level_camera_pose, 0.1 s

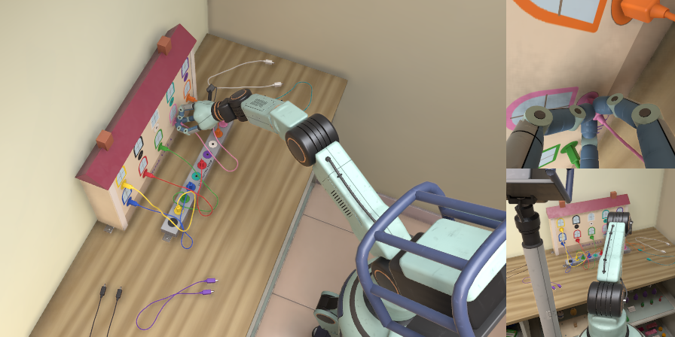R -164 1525 1027, -79 59 15, 49 76 -42, 2, tips 0 -3 141, 11 5 144, -10 4 144. Base. Camera 2420, 4 87 49, 100 -4 0
R459881507421559515549576458002t500500500i500500500m500500500 B500500500

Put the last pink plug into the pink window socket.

R459881507421559515549577458002t500498500i502501500m498501500
